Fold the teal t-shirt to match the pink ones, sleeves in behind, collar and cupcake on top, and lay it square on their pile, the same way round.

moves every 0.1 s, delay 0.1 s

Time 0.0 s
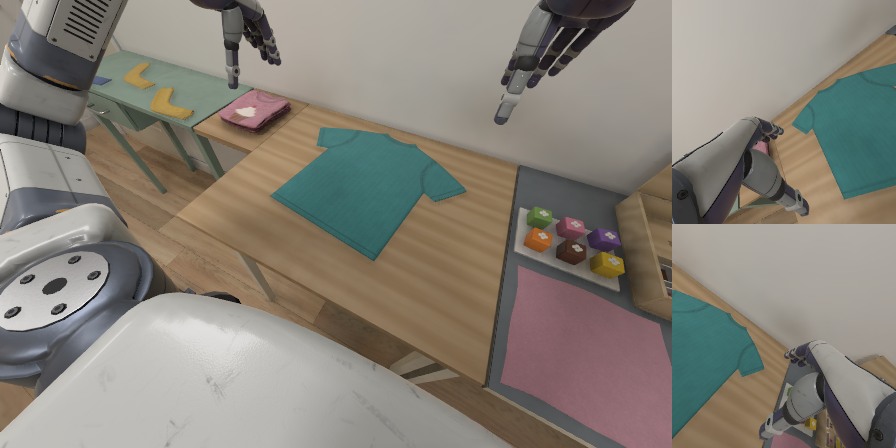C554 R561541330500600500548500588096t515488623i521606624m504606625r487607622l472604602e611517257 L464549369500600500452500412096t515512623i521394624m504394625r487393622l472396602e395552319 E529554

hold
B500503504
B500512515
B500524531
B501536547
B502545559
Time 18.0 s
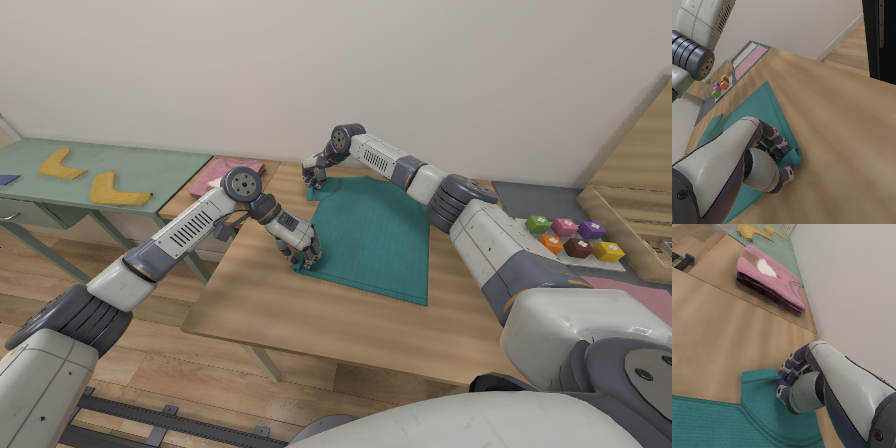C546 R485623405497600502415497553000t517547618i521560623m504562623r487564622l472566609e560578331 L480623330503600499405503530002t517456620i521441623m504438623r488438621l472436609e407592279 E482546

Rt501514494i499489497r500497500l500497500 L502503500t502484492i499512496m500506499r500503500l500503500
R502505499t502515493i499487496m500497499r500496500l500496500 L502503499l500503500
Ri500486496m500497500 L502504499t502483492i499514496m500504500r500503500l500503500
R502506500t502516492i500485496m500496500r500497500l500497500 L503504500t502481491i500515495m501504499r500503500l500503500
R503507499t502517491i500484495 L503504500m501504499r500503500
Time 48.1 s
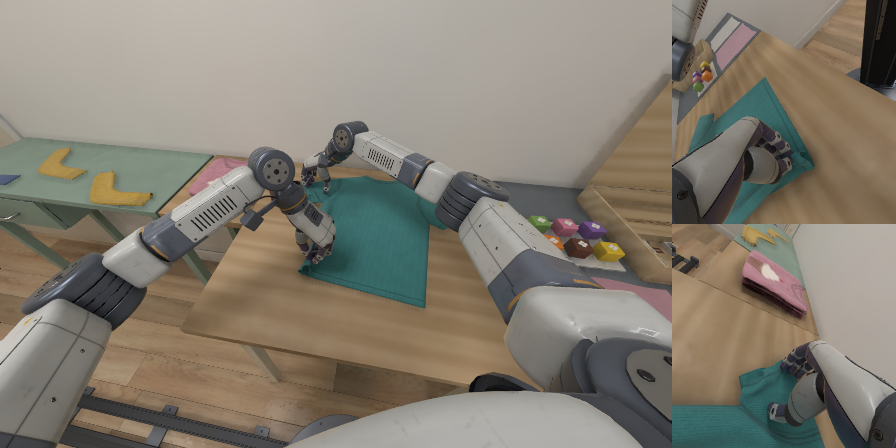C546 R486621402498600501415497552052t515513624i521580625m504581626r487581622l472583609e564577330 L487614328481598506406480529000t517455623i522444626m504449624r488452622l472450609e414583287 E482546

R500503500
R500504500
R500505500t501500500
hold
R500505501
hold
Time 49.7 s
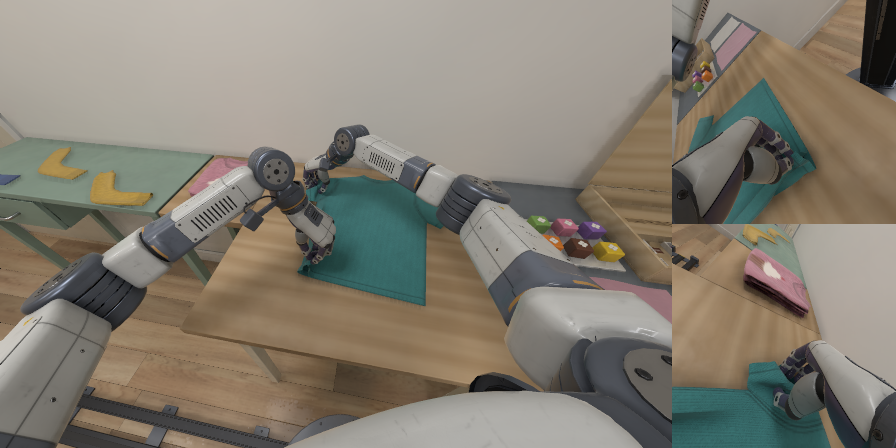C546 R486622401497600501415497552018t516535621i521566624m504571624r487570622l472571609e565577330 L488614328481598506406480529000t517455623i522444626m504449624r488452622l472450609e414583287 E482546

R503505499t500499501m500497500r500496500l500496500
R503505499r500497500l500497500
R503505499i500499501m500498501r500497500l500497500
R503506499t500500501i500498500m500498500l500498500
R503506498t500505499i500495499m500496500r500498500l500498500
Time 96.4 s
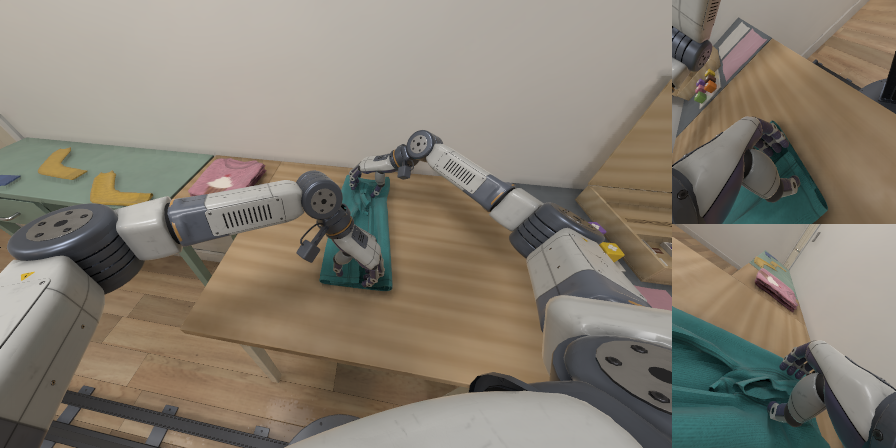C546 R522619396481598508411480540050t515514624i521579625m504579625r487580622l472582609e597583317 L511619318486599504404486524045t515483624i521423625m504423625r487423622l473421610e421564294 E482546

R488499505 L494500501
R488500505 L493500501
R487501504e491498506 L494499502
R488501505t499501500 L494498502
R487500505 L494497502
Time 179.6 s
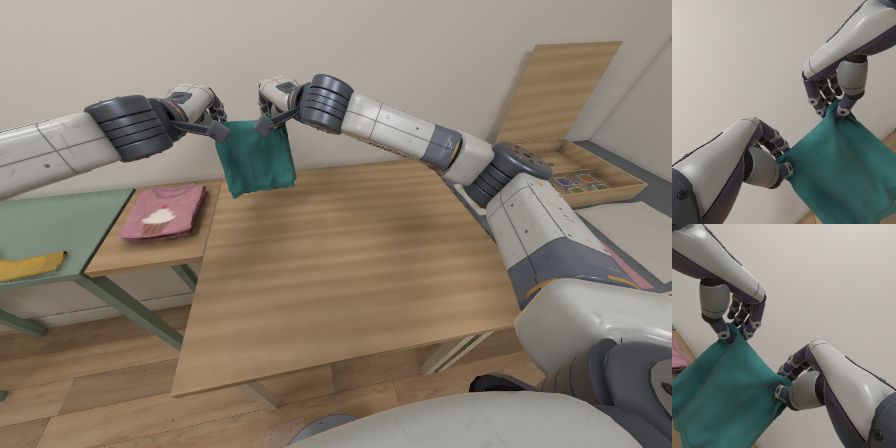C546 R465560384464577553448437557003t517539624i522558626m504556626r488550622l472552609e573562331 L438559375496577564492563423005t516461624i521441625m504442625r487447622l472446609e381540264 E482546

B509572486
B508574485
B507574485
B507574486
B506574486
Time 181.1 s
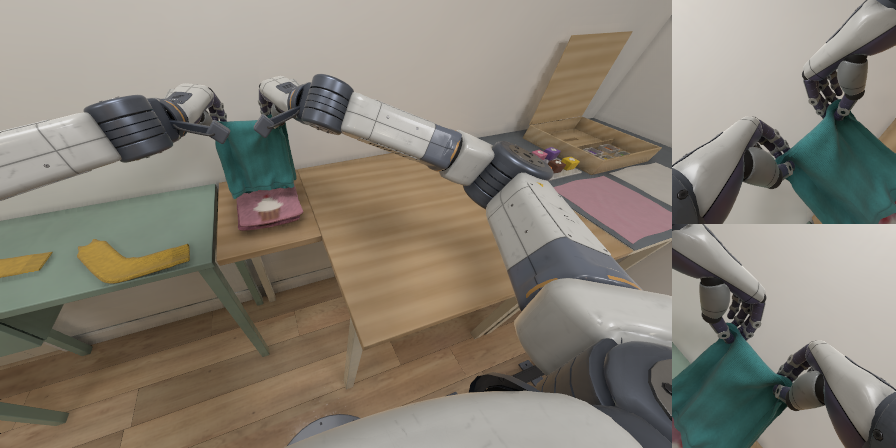C546 R465559385465577553448437557003t517539624i522558626m504556626r488550622l472552609e574562332 L438559375496577564492563423005t516461624i521441625m504442625r487447622l472446609e381540264 E482546

hold
hold
hold
hold
hold
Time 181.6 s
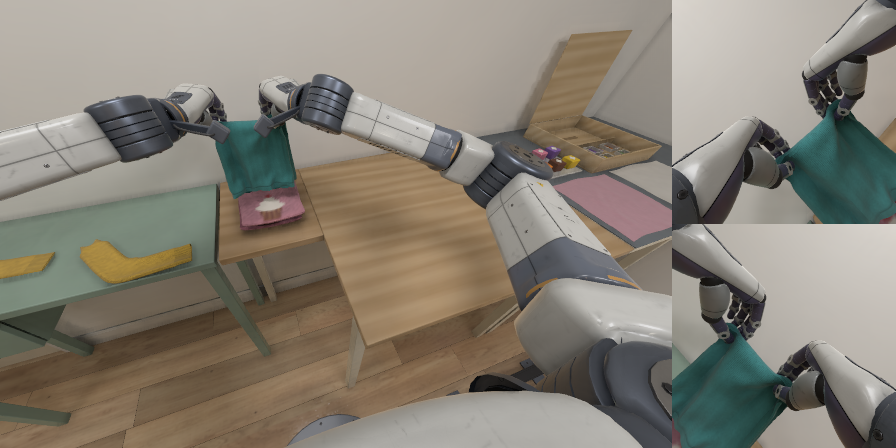C546 R465560384464577553448437557003t517539624i522558626m504556626r488550622l472552609e573562331 L438559375496577564492563423005t516461624i521441625m504442625r487447622l472446609e381540264 E482546

hold
hold
hold
hold
hold
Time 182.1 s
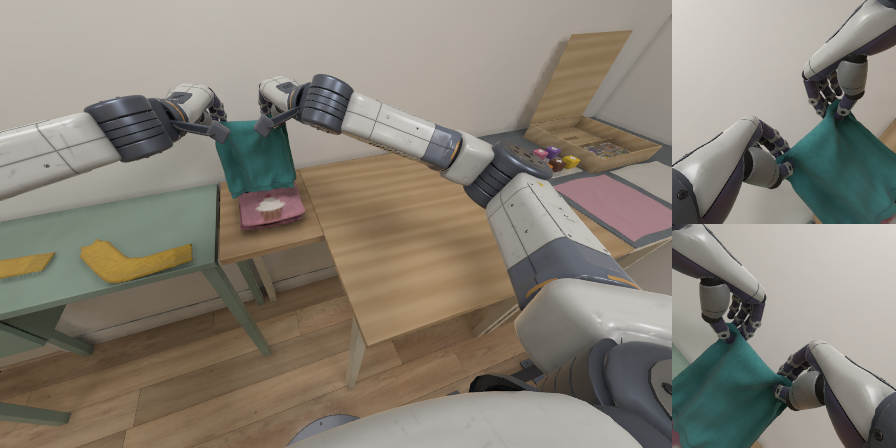C546 R465560384465577553448437557003t517539624i522558626m504556626r488550622l472552609e574562331 L438559375496577564492563423005t516461624i521441625m504442625r487447622l472446609e381540264 E482546

hold
hold
hold
hold
hold
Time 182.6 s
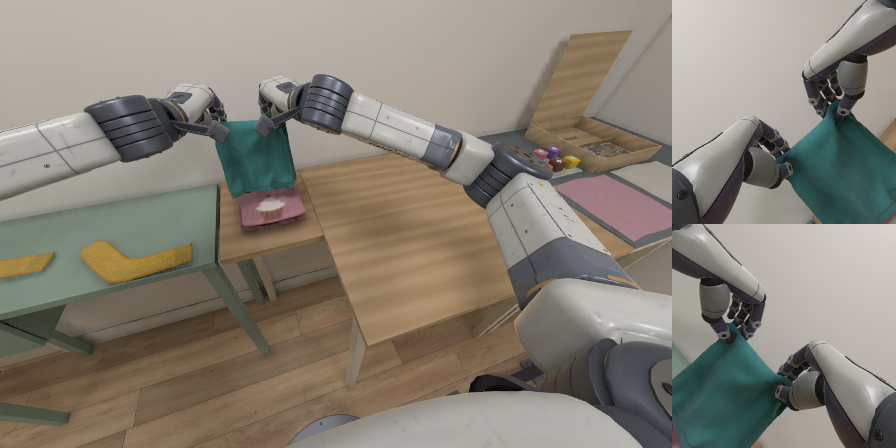C546 R465560384465577553448437557003t517539624i522558626m504556626r488550622l472552609e574562331 L438559375496577564492563423005t516461624i521441625m504442625r487447622l472446609e381540264 E482546

hold
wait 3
R499500503 L499500503
R499500506501500500500 L499500506501500500500
R498500508 L498500508
R498501509501500500500 L498501509501500501500
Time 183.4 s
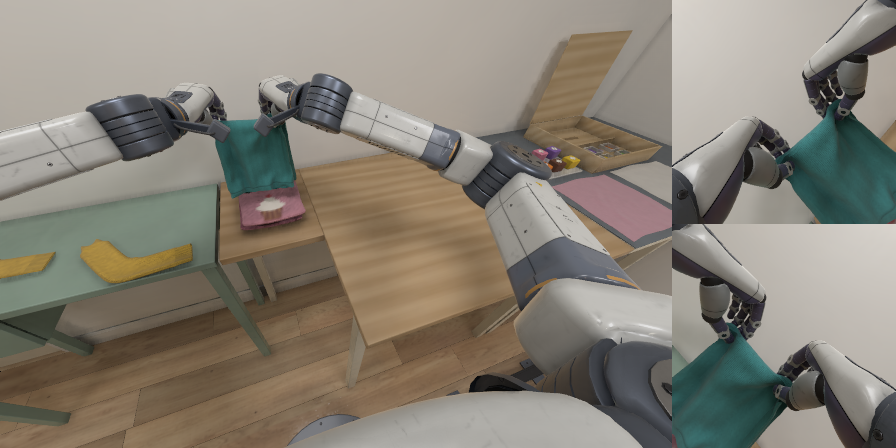C546 R464560386465577554448436557003t517539624i522558626m504556626r488550622l472552609e573562331 L437559377496577564492564423005t516461624i521441625m504442625r487447622l472446609e382540265 E482546

R497501510501500501500 L497501510501500501500
R497501511502500501500 L497501511
R497501512 L497501512502500500500
R497501513502500500500 L497501513
R497501513 L496501513502500501500
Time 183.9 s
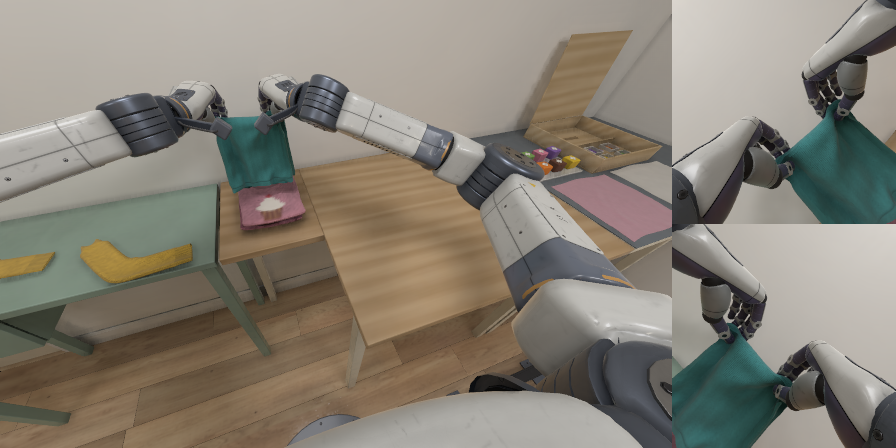C546 R463560392464575555449435556003t517539624i522558626m504556626r488550622l472552609e570563332 L436560383495575566491565425005t516461624i521441625m504442625r487447622l472446609e383542268 E482546

R496501513502500501500 L496501513502500501500
R497502514 L496502513502500501500
R497502515502500501500 L496502514502500500500
R497502515502500501500 L496502515502500500500e506502507
R496502514502500501500 L496502515502500501500e507502508
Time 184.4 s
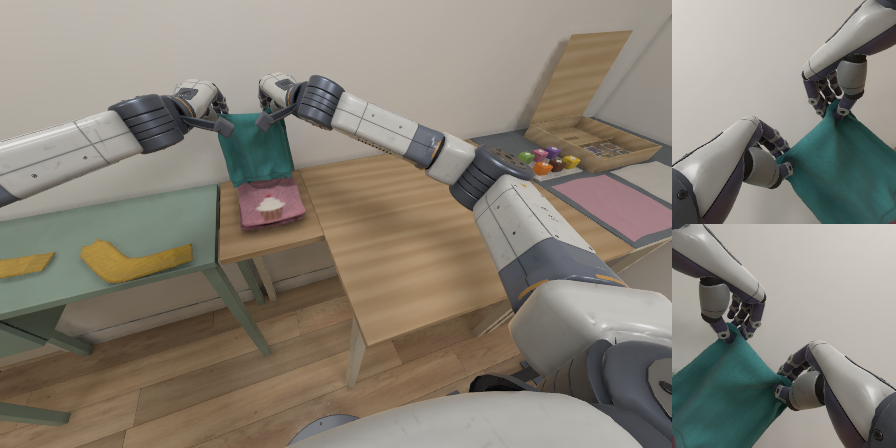C546 R461561399463573557449433554003t517539624i522558626m504556626r488550622l472552609e567564332 L434561390495573568491567427005t516461624i521441625m504442625r487447622l472446609e386544271 E482546

R496503514502500501500 L496502514502500501500e506504507
R496503514502500501500 L496503514502500501500e506506507
R496503514503500501500 L496504514502500500500e506506507
R496503514 L496503514502500500500e507505508
R497503514502500500500 L496503513502500500500e506507507
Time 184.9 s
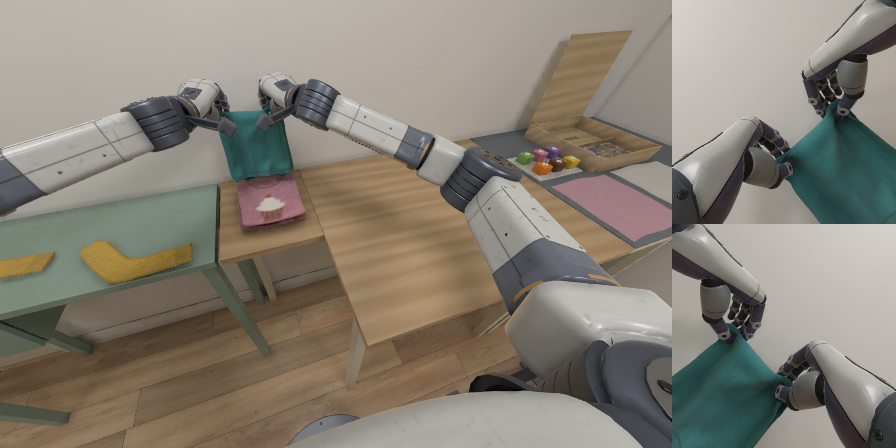C546 R459562406462571560450430551003t517539624i522558626m504556626r488550622l472552609e563565333 L432562397494571570490569429005t516461624i521441625m504442625r487447622l472446609e389546274 E482546

R497503513502500501500 L496503512503500501500e506507507
R497504512502500501500 L496504512
R497505512502500501500 L497504512502500501500
R497504512 L497505511502500501500
R497505511502501501500 L497506510
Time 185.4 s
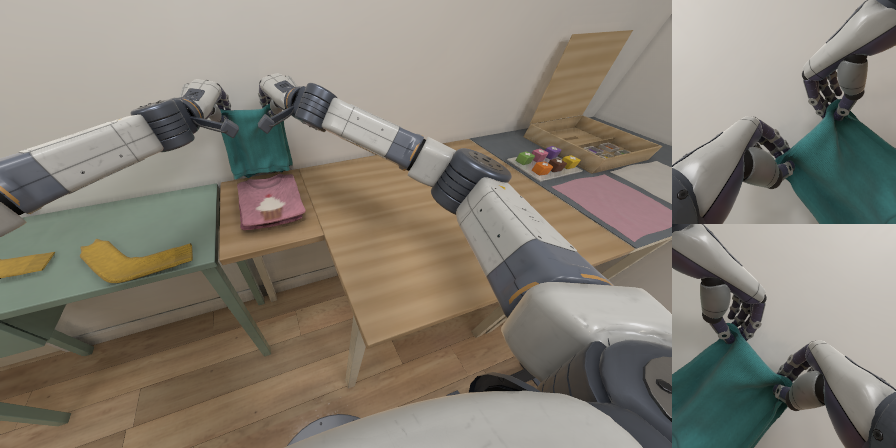C546 R457564413461569562451428549003t517539624i522558626m504556626r488550622l472552609e559566333 L430564404493568573489572431005t516461624i521441625m504442625r487447622l472446609e392549278 E482546

R497505510 L496505510502500500500
R498506509502500500500 L497504510502500500500
R498505509502500500500 L497506509502500501500
R498505508502500500500 L498505508
R498504507 L498504507
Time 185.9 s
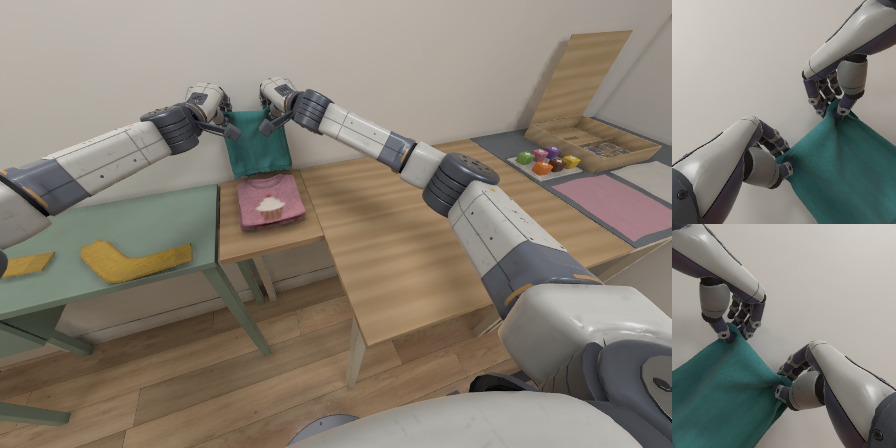C546 R456567417461567564451426547003t517539624i522558626m504556626r488550622l472552609e556568333 L429567408493567574488573433005t516461624i521441625m504442625r487447622l472446609e395553280 E482546

R499504507501500501500 L498504506502500500500
R498504505501500501500 L498504505
R498504505 L498504505
R499502503501500500500
L500501501
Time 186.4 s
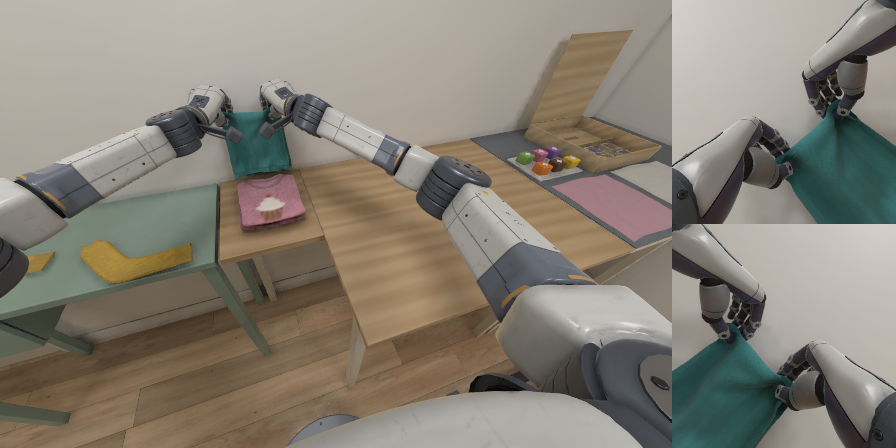C546 R455569420461565564452426546003t517539624i522558626m504556626r488550622l472552609e554569332 L428568411492565575488574434005t516461624i521441625m504442625r487447622l472446609e397555282 E482546

R501500500
hold
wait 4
R499502501 L499502501
R499504503 L498504503
R499505504 L498506504
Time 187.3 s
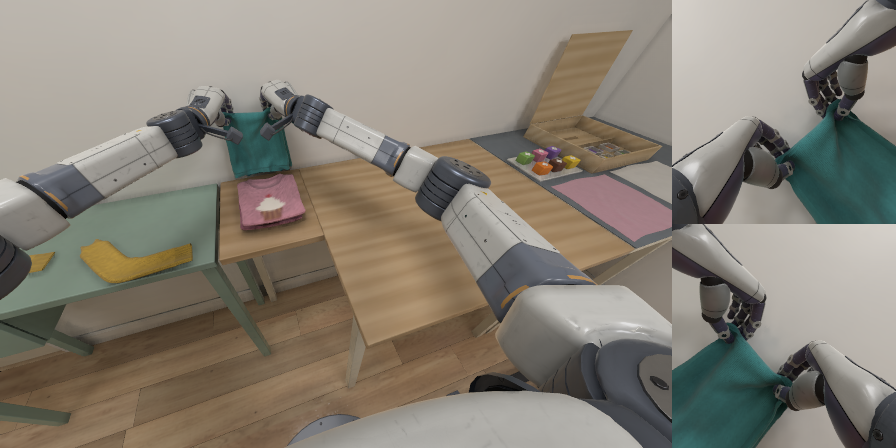C546 R455569420461565565452425546003t517539624i522558626m504556626r488550622l472552609e553570333 L428569411493565575488574434005t516461624i521441625m504442625r487447622l472446609e397556282 E482546

R499505503 L498505503
R499505501e499500500 L499505501
R499505500 L499504500
R500504500 L500505499
R500505499 L500504499
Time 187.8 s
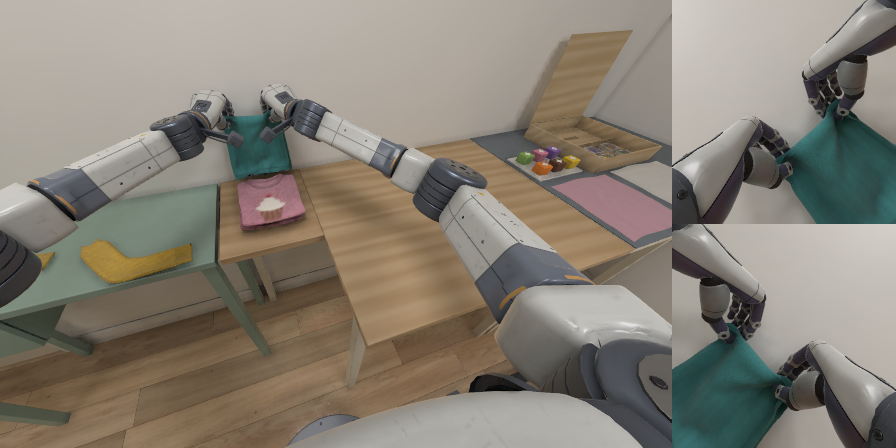C546 R454572421461565565452425546003t517539624i522558626m504556626r488550622l472552609e552571332 L427571412492565575488574434005t516461624i521441625m504442625r487447622l472446609e398558282 E482546

R501505497 L501505497
R502505495 L501504495
R503503494 L502503494
R503501493 L502502494
R503500493 L503501492e495500497
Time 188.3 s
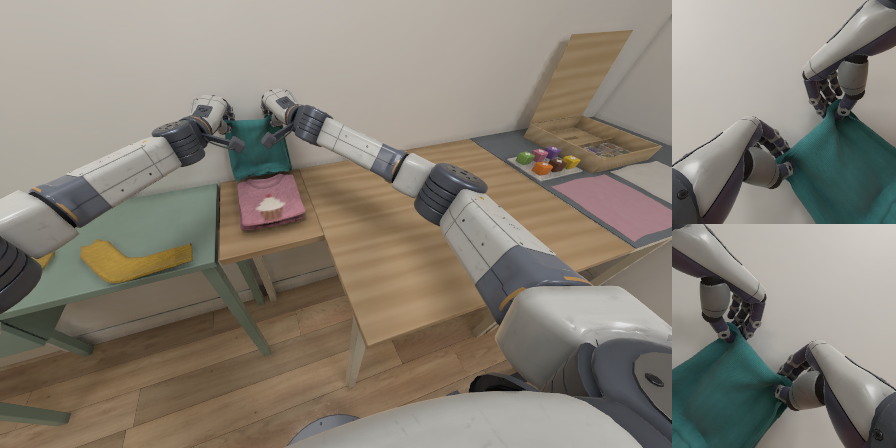C546 R455574419460565565452425546003t517539624i522558626m504556626r488550622l472552609e554573332 L428573410492565575488574434005t516461624i521441625m504442625r487447622l472446609e396560281 E482546

R503501491 L503501491e493499494
R503500490 L503500489e492498494
R504501488 L503501489
R504499488 L504499488
R504500488 L504499488
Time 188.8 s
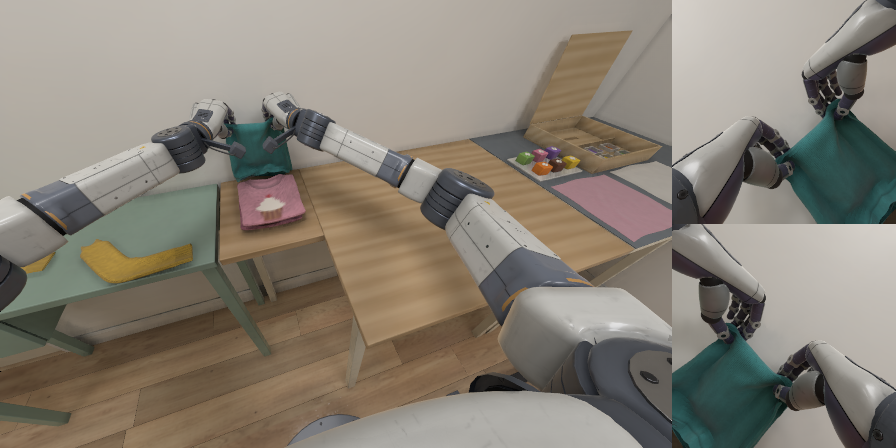C546 R457574414461565565452425546003t517539624i522558626m504556626r488550622l472552609e559576331 L429574405492565575488574434005t516461624i521441625m504442625r487447622l472446609e393560278 E482546

R504500488 L504500488
R504500488 L504501488
R504500488 L503501488
R504501488 L504501488
R504502488 L504501488
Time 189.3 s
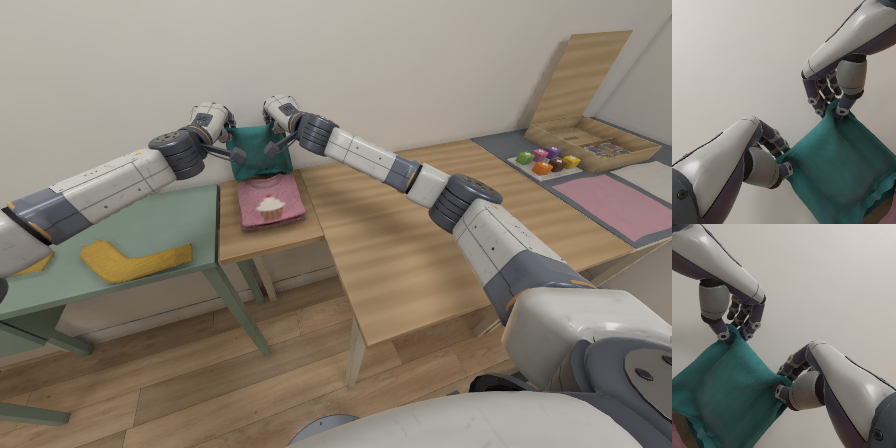C546 R458574408461565565452425546003t517539624i522558626m504556626r488550622l472552609e563578330 L431574399492565575488574434005t516461624i521441625m504442625r487447622l472446609e389561275 E482546

R504502488 L504502488
R504502488 L504502488
R504502488e509502498 L504502488
R504503488e509502498 L504502488
R504503488e508503498 L504503488
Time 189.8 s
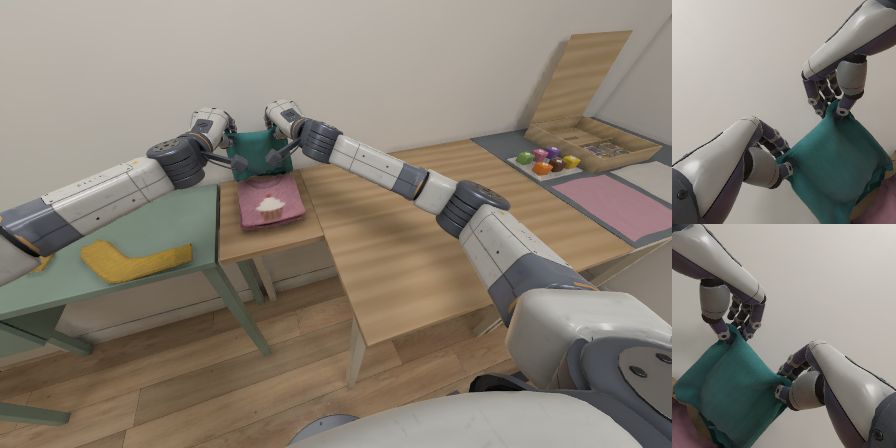C546 R461575402461565565452425546003t517539624i522558626m504556626r488550622l472552609e567580329 L433575393492565575488574434005t516461624i521441625m504442625r487447622l472446609e386562272 E482546

R504505488e507505497 L504505488e495501495
R504505489 L503505488e496501496
R504505488 L504505488e495502494
R503505489 L504505489e496504495
R502503493 L502503493e498501498
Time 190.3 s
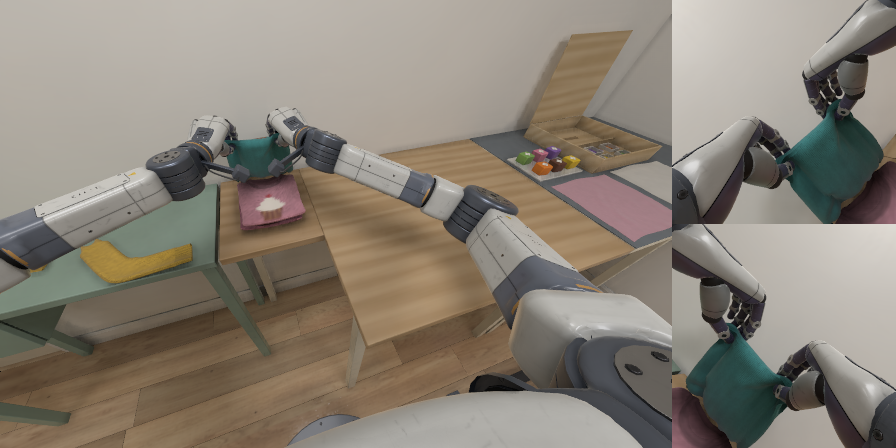C546 R462578397461565565452425546003t517539624i522558626m504556626r488550622l472552609e571583327 L436577387493565575488574434005t516461624i521441625m504442625r487447622l472446609e384564269 E482546

R501502497
hold
hold
hold
hold
R501502498 L501502498
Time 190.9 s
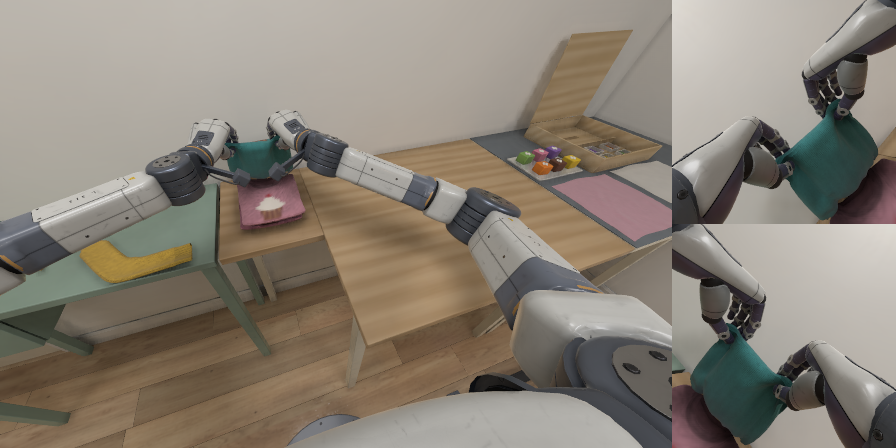C546 R463577395461565565452425546003t517539624i522558626m504556626r488550622l472552609e571583328 L436577386493565575488574434005t516461624i521441625m504442625r487447622l472446609e383563269 E482546

R501503496 L502503496
R502505494 L502505494
R502505494499500500500 L502505493
R503506493 L503506492499500500500
R503507492 L503507492
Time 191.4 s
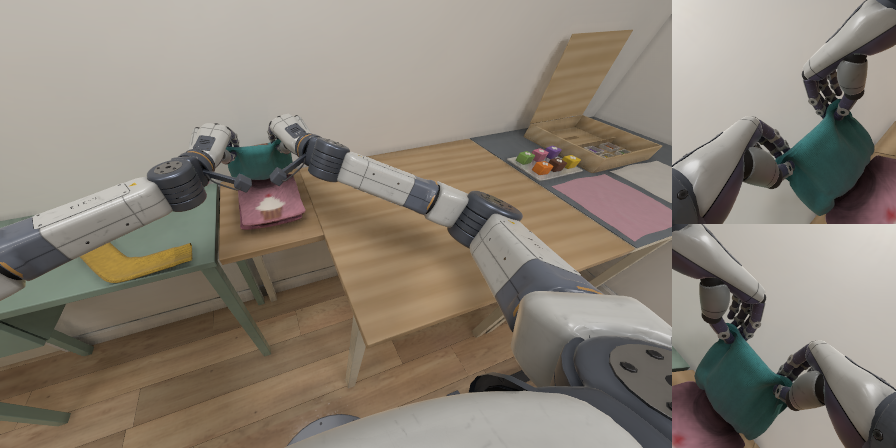C546 R464580393461566564452426547003t517539624i522558626m504556626r488550622l472552609e572585326 L437579383492566575488574434005t516461624i521441625m504442625r487447622l472446609e383564268 E482546

R503508491 L503508492
R503509491499500499500 L503509491
R503509490 L503509490499500499500
R504510490498500499500 L503510490498500499500
R503512489 L503511490
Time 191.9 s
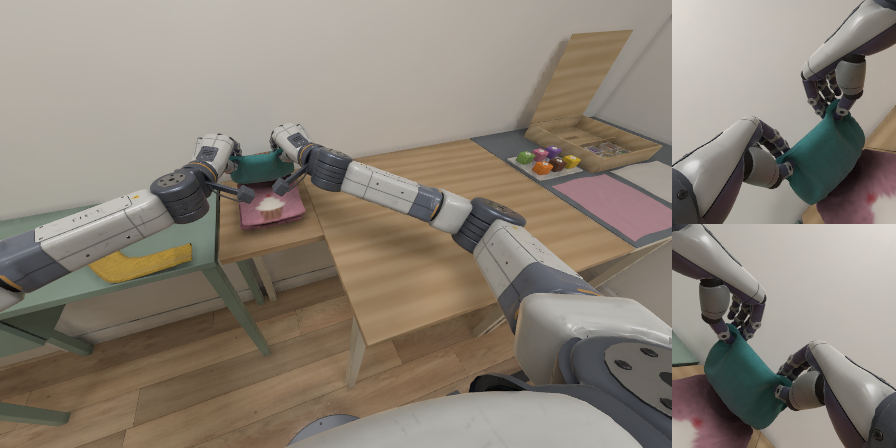C546 R465584388461567563451427548003t517539624i522558626m504556626r488550622l472552609e575588325 L438584379493567574489573433005t516462624i521441625m504442625r487447622l472446609e381567266 E482546

R503512490498500500500 L504512490498500500500
R503513490498500500500 L503513490498500499500
R504512490498500499500e506502496 L503513489498500499500e497502497
R504513489498500499500e506502496 L503514489498500499500
R504514489498500499500 L504513489498500500500
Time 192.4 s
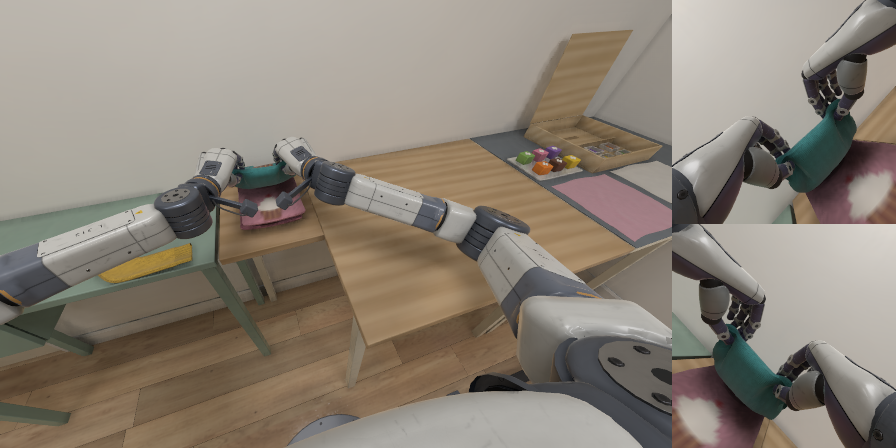C546 R467592382462570561451429550003t516539624i522558626m504556626r488550622l472552609e578591323 L440592373494569572490571430005t516462624i521441625m504442625r487447622l472446609e380570264 E482546

R503515490498500499500 L503514490498500500500
R503514491498500499500 L503514490498500500500
R503514491498500499500 L503514491498500499500
R503514490498500500500 L503514491498500499500
R503513491498500500500 L503514491498500499500
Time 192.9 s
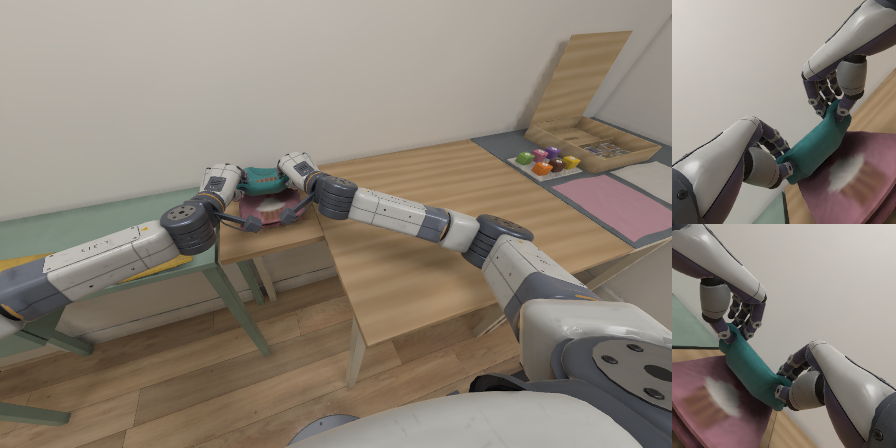C546 R469598378463572559450431552003t516539624i522558626m504556626r488550622l472552609e580594320 L442598369494572570490569428005t516462624i521441625m504442625r487447622l472446609e380573262 E482546

R503514492498500499500 L503514491498500499500
R503512493498500499500 L502513492498500500500
R502513492 L502512493498500500500
R502511493498500500500 L502511494498500500500
R502511494 L502510494498500499500
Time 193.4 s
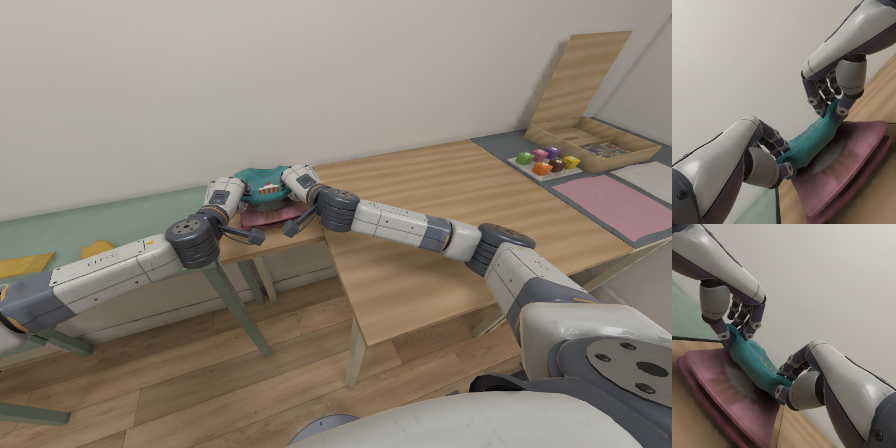C546 R470604374463574557449433554003t516539624i522558626m504556626r488550622l472552609e581597318 L443604365495574567491567426005t516462624i521441625m504442625r487447622l472446609e380576260 E482546

R502510495498500499500 L501511495t500494498
R502509496 L501510495499500499500e500502499
R501508497e502500500 L501508496
R501508497499500500500 L501506497499500500500
R501506497 L501507498
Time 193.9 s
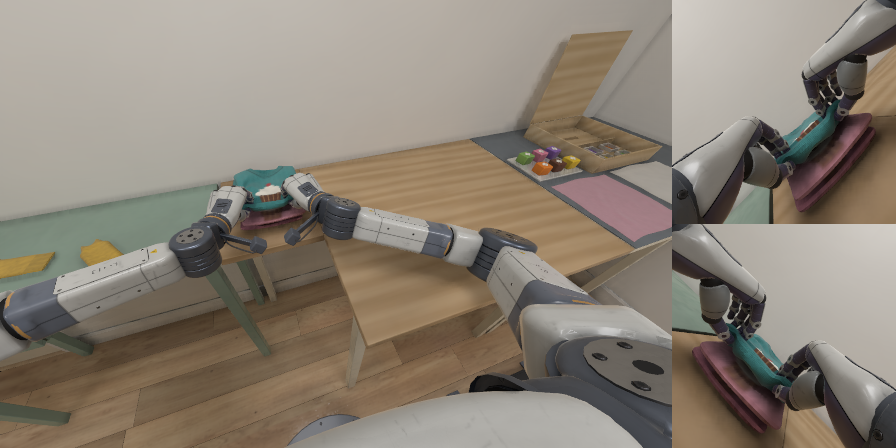C546 R471608372464575555449435556003t516539624i522558626m504556626r488550622l472552609e582598317 L444608363495575566491565425005t516462624i521441625m504442625r487447622l472446609e379578260 E482546

R501505497499500500500 L501506498499500500500
R501504498
hold
R500501500
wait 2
R500501499 L500501499
R501501498 L501501497
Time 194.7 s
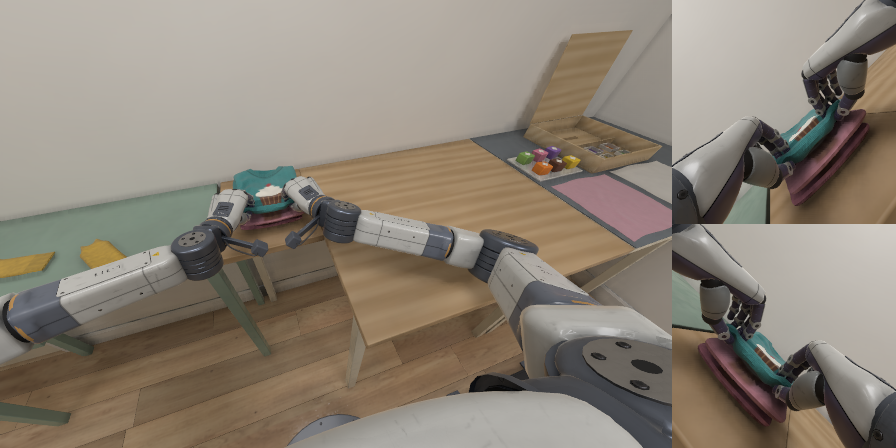C546 R471610371464576555449435556003t516538624i522558626m504556626r488550622l472552609e583599316 L444610362495576565491565424005t516462624i521441625m504442625r487447622l472446609e380578260 E482546

R501501496 L501501495
R501501496 L502501495
R501501495 L502501494
R502502496 L502501494
R502502496 L502501495
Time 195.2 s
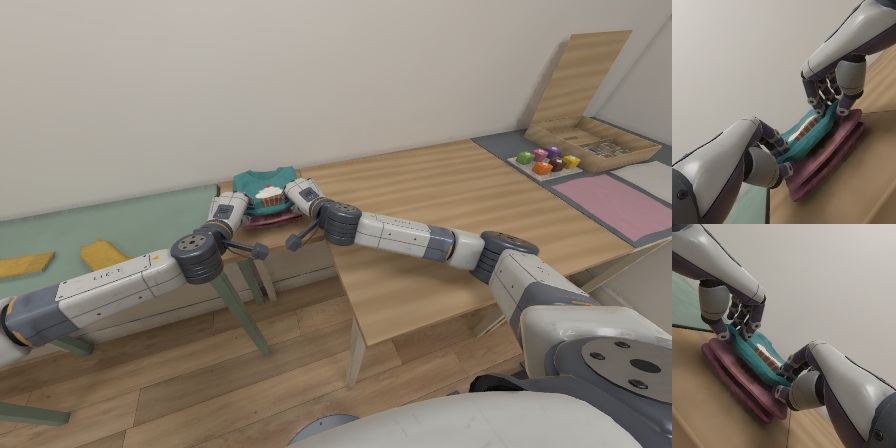C546 R471610369464575555449435556004t517538625i522558626m504556626r488550622l472552609e584600315 L445610360495576565491565424005t516462624i521441625m504442625r487447622l472446609e379579258 E482546

R501501497 L501501496
R501501498499500499500t500511496i499491497 L501501498
Rt500513496i499490497m500495498
Rt500515495
R500501500500500500500t500517494i499488496m501494498
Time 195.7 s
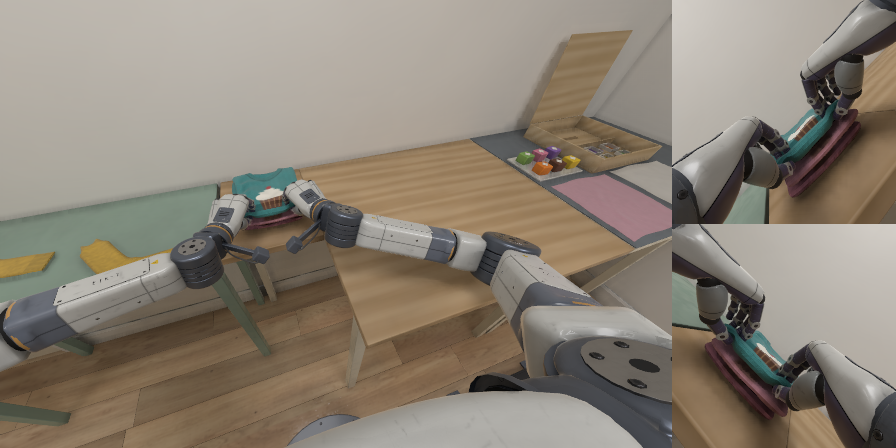C546 R472611368464576554448436556003t517539625i522558626m503556626r488550622l472552609e584599315 L445611359495576565492565424005t517462624i521441625m504442625r487447622l472446609e379580258 E482546

Rt500518493i499487495m501493497r500499500l500499500
Rt501519492
Rt500517493i499488495m500494497r500501500l500501500 Lt499495499r500500499l500499500
R499501501500500500500t499508496i499494497m500498498r500505500l499505500 L500499502t499499499i500502499m501500500r500496500l500496500
R499500501t498495499i499503499m500506499r500514501l499510500 L500498503t499506500i500497500m500495500r500490500l499491500
R498499502500500501500t498491500i499506499m500507499r500510500l500512500 L500498503t499508500i500495500m500494500r500489500l500491500
R498498502t498487501i499509500m500510500r500512500l500509500 L500498503t499511500i500492500m500491500r500490500l499490500
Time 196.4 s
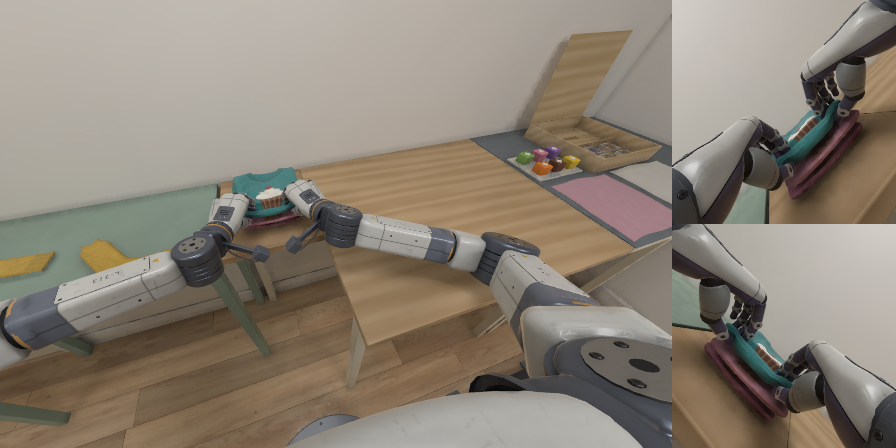C546 R471610369464576554449435556010t516536623i521561625m504561625r487560622l472560609e584600315 L445610359495576565491565424013t516466624i521438625m504438625r487439622l472438609e379579259 E482546

R498498502t499488501i500508500r500507499l500508500 L501498502t499510501m500494501l501493500
R498498502t499486500i500506500m500506500r500508500l501508500 L501498503t499512501i500494500m500495501r500494500l501493500
R499499502t500487500m500503500r500504500 L500499502i500497500
R499499502t500489500i500501500 L499499502t500508500m500498500
Rt500491501
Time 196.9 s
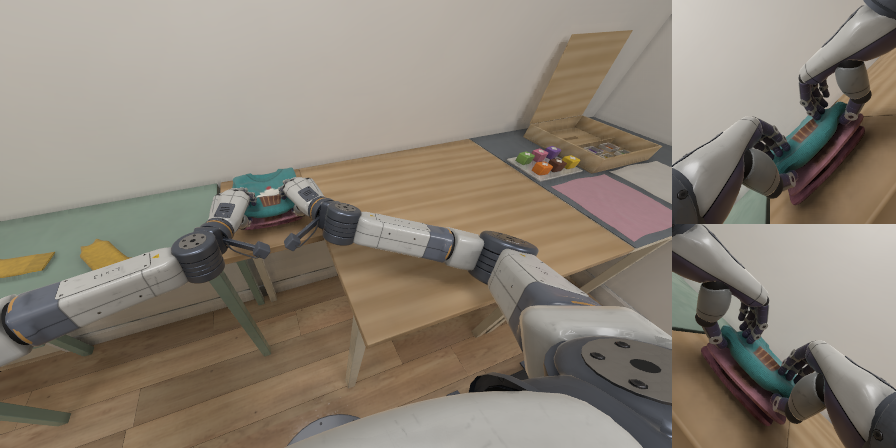C546 R471609370463575554449435556031t515524623i521570625m504569625r487569622l473571609e583599316 L445609361496576565491565424031t515477624i521431625m504431626r487430622l473428609e379579259 E482546

R500501499t500495501r500497500l500497500 L500501499
R501501496t500506500i500497500m500499500r500495500l500496500 L501501496t500502500m500501500r500504500l500503500
R503501493t501514498i500494499m500497499 L503501493t500494500i499502500m500502500r500506500l500506500
R503500491t502517496i500492498m501496499 L503500491t501487498i499505499m500504499e498498498
R504499490t501512497m501496499r500498500l500498500 L504500490t501481496i499508498m500505498
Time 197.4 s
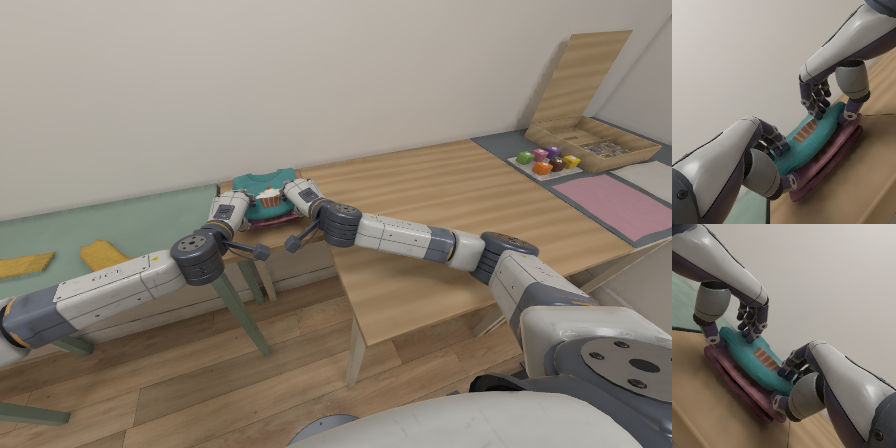C546 R471609367463575554449435556016t516534622i521564624m504567624r487565622l473568609e584600315 L446609358496576565492565424026t515474624i521433625m504433625r487435622l473433609e379579258 E482546

R504500488t500502500i500498500r500497500l500497500 L504499489t500502501i500498500m500498500r500495500l500495500
R504500487t499496502i500501501m500499501l500497500 L505500487
R504500487t499494503r500498500l500497500 L504499487
R504499487t500495502i500502501l500499500 L504499487499500500500l500498500
R504499487499500499500t500494501i500503500m500502500r500503500l499503500e505497499 L504499487498500499500t500502500m500499500
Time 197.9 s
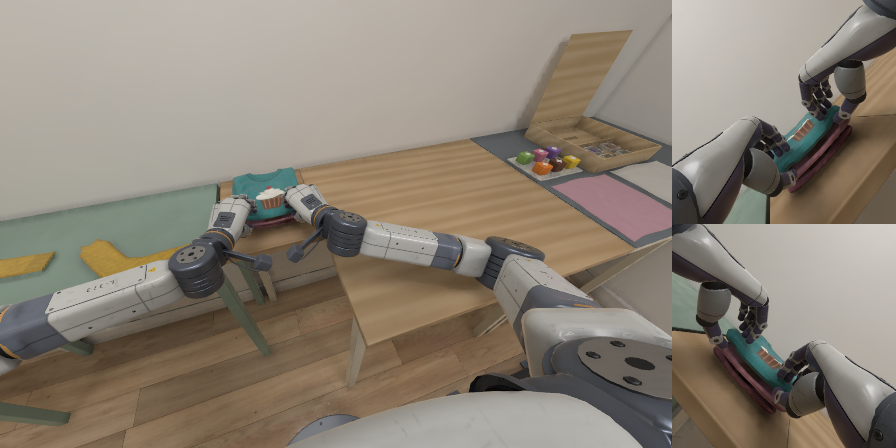C546 R473609361463575555449435556016t515533623i521563625m504565625r487562622l473564609e586601313 L448609352495576565491565424029t515475624i521431625m504431625r487430622l473428609e378579257 E482546

R504497487497500498500t500492501i500506501m500505500r500508500l500508500 L504497487497500499500t500502500i500498500m500498500r500499500l500498500
R504493488495500498500t499492501i500506500m500506500r500509500l500509500 L504494487496500499500l500499500
R504491488495500498500t500493501i500505501r500507500 L504489489495500499500t500502500r500498500l500498500
R504487489495500499500i500503500l500503500 L504486489495500498500t500501500m500499500e497485502
R503485490495500499500i500502500m500502500r500502500l500502500 L503485490495500498500t500501500i500499500m500499500
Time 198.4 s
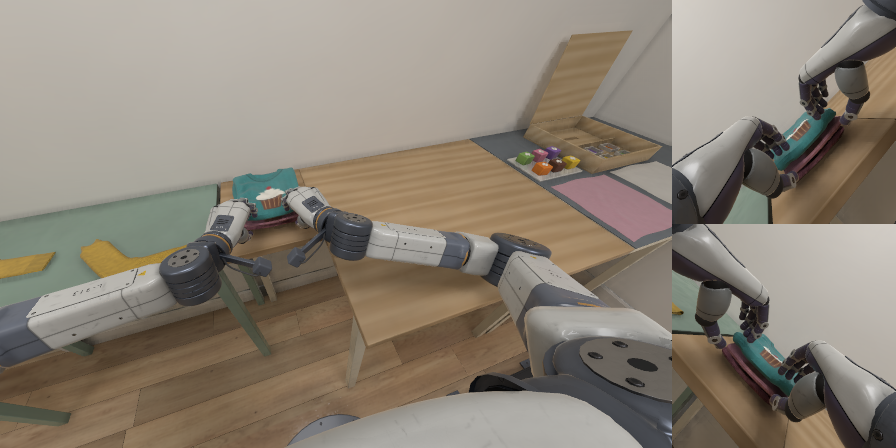C546 R476606355465580549448440560033t515523625i521571625m504571625r487571622l473573609e588598314 L450605346497580560493560420033t515477624i521429625m504429625r487428622l473426610e377576256 E482546

R503485491496500498500t500499500 L503486490495500498500
R502486492496500498500t500499500i500501500 L503486492496500499500t500501500m500499500r500499500l500499500
R502488493 L502488493497500499500
R502491495498500499500 L502491496498500500500
R501496497 L501496498
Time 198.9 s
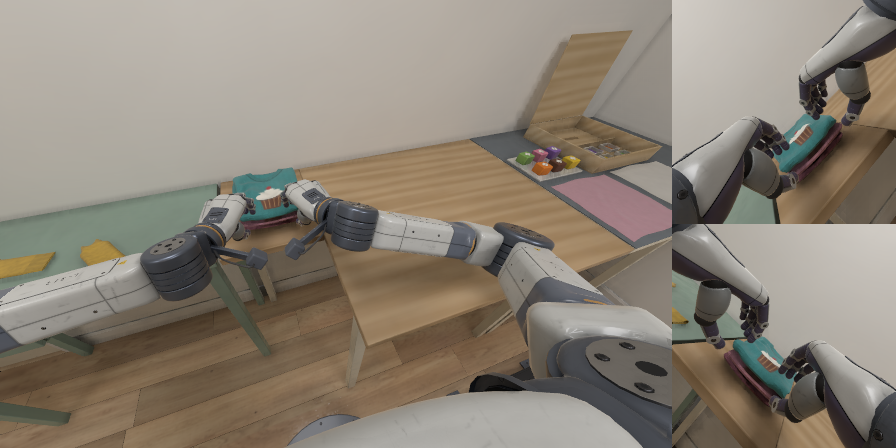C546 R477600351467583545446445564035t515522625i521572625m504572625r487572622l473574609e587594317 L451600342499584555494555416035t515478624i521428625m504428625r487427622l473425610e376571256 E482546

R500499500499500500500
R500500500
hold
Rt500498500i500502500m500501500r500502500l500502500 Lt500502500i500498500m500499500r500499500l500499500
R502498501499500499500 L498497499499500499500
R504495501t500497500i500503500m500503500r500503500l500503500 L496495499498500499500t500503500i500497500m500497500r500497500l500497500
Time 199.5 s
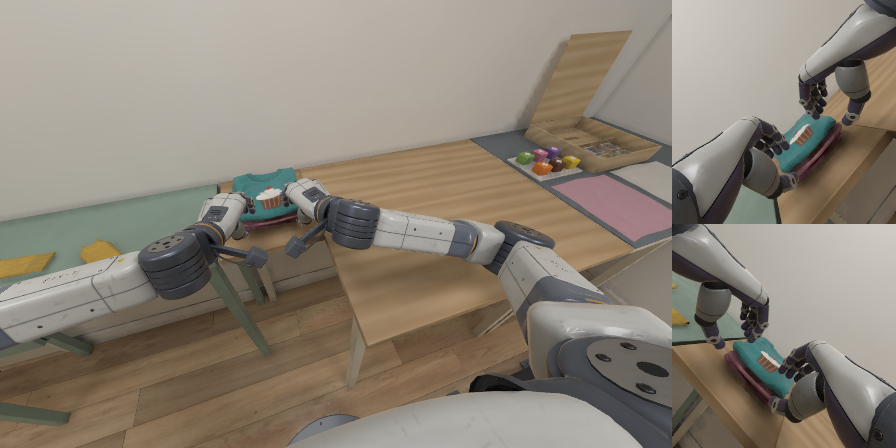C546 R477600351467584544446445564037t515521625i521573625m504573625r487573622l473576609e587594317 L452599342499584555494554416037t515479624i521427625m504427625r487427622l473425610e375570256 E482546

R506492502498500499500 L494493498497500499500
R507492501497500499500t500496500i500503500m500504500r500503500l500503500 L493493497497500500500t500504500i500497500m500496500r500496500l500496500
R508491503497500498500t500497500 L492491497496500500500
R508491502497500498500t500496500i500504500m500504500r500504500l500504500 L492490497496500500500t500504500i500496500m500496500r500496500l500496500
R509489503496501498500t500497500e506485504 L491489497496500499500
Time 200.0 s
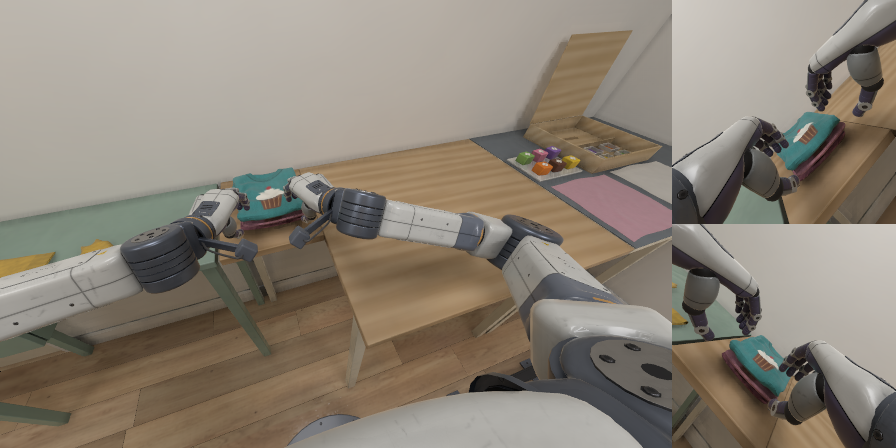C546 R480596351469586541445449566045t515517625i521577625m504577625r487577622l473579609e590590318 L448596340500587550495550413046t515483624i521423625m504423625r487422622l473420610e373566254 E482546

R510489502496501498500t500495500i500505500m500504500r500505500l500505500 L491489496496499499500t500505500i500495500m500496500r500495500l500496500
R510487503496500498500 L490488496495499499500
R510488502495500497500t500495500i500505500m500505500r500505500l500505500 L490488496495500499500t500505500i500495500m500495500r500495500l500496500
R512487504495500497500 L489487497495500499500l500497500
R512487503495500497500t500495500i500505500m500505500r500505500l500503500 L489487496495500499500t501505500i500495500m500495500r500496500l500496500
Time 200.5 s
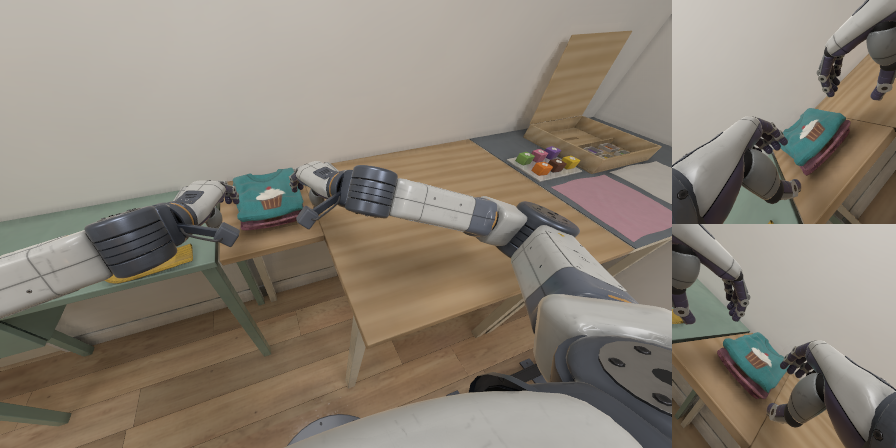C546 R485591352473590534444457570058t515510625i521584625m504583625r487584622l472587609e592583320 L444590338501590543496543410058t514490624i521417625m504417625r487416622l472414610e371561250 E482546

R512487503496500498500m500504500 L489487496495499499500m500496500r500496500l501498500e495484492
R512486503495501498500t500495500i500505500m500505500r500505500l500504499 L488487496494499499500t500505500i500495500m500495500r500495500l500497499
R512487503495501497500t500496500i500504500m500504500r500504500l500504499 L488487496494499500500t500504500i500496500m500496500l500496499
R512486503495500497500t500494500i500505500m500505500r500505500l500505498 L488486496494500499500t500505500i500495500m500495500r501496500l500495498
R512487503495500497500i500504500m500504500r500504500 L488486495495500499500t500505500i500496500r501496500l500494498
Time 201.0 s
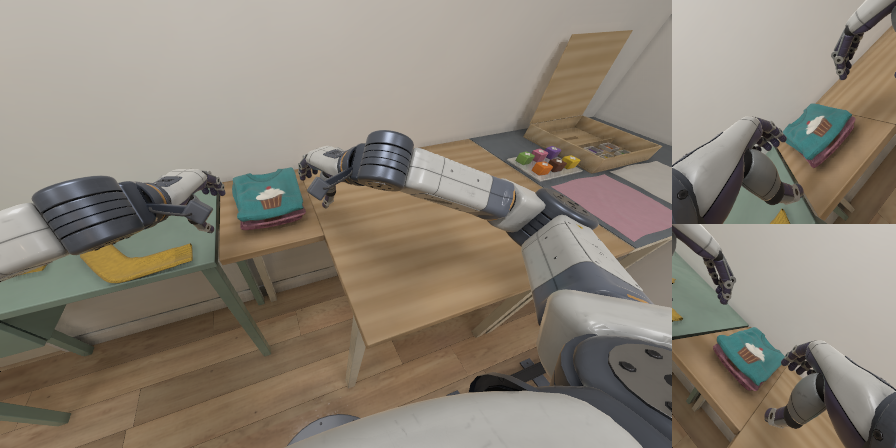C546 R491584353477594527442465574071t515504625i521590625m504590625r487591622l472592608e595576320 L438584336501594535498535406071t515496624i521410625m504410625r487410622l473410609e369553246 E482546

R512486504495500497500t500494500i500505500m500506500r500506500l500505498 L488486495495500499500t500505500i500495500m500495500r500495500l499494498
R512486504495501497500i500504500m500504500 L488487496495499499500t500505500i500496500r500495500l499495498
R512487503495501497500t500495500i500505500m500505500r500505499l500504498 L488487497494499499500t500505500i500495500m500495500r500495500l499495498
R511487503496501498500 L489488496494500499500l500496498
R511487503496500498500t500496500i500504500m500505500r500504500l500503498 L489487496495500500500t500504500i500495500m500495500r500495500l500496498
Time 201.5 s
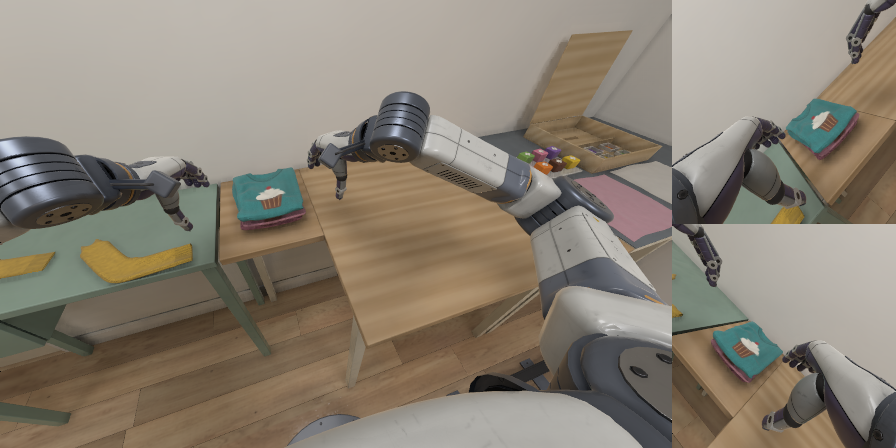C546 R498577355482597519442474577087t515496625i521598625m504598625r487598622l473598606e597571321 L432577333503597526499526403086t515504624i521402625m503403625r488402622l472402606e368549242 E482546

R511488503496500498500m500503500 L489488496495499500500t500503500
R510489503496500497500t501496499i500504500m500504500r500504500l499505497 L490489497496499500500t500504499i500497500m501495500r500496500l500496498
R509489503496500497500 L491490497496500499500i500498500
R509490503496500498500t500497499i500503499m500504500r500504500l499506497 L491490497496500499500t500503499i500497499m500496500r500497499l500496498
R508491502497501498500 L492490497496500499500m500498500
